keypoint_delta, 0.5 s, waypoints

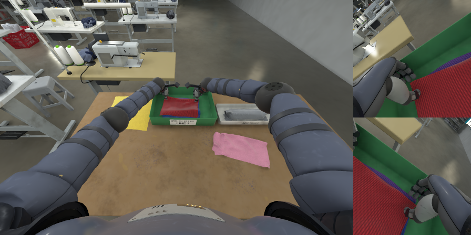R 132 571 618, -7 100 0, -1 0 100, 29, tips 15 25 124, 21 69 125, 4 69 125, -12 70 122, -28 71 109. L -73 577 644, 7 100 5, 1 5 -100, 27, tips 15 -26 124, 21 -68 126, 4 -68 125, -12 -69 122, -27 -70 109. Base. Head 0 52. Camera 620, 0 79 61, 100 0 0

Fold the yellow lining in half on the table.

R502484514500501495500501504t500498500i500501500m500502500r500502500l500503500 L500485500501499495501499505t500503500i500498500m500497500r500497500l500498500 B500500500
